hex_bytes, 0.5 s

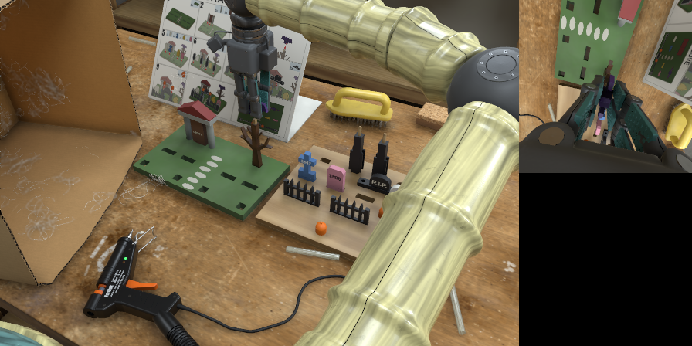R -36 600 895, 0 100 -1, 56 1 83, 17. Base. Camera 782, -3 66 75, 100 4 0

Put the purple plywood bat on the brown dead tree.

80E80985980D7FA7FDE93800800800
